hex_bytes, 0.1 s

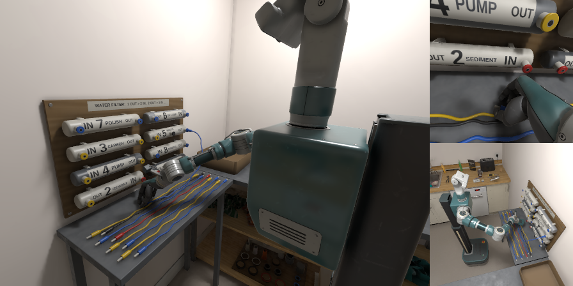R -298 491 742, -37 88 -31, -62 1 79, 10, tips 15 29 124, 15 65 125, 7 44 74, -10 40 66, -21 39 60. Base. Camera 505, 1 27 96, 100 -5 0

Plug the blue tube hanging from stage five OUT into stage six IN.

800800800800800800E3C800800800800800800800800800800800800800800800800800800
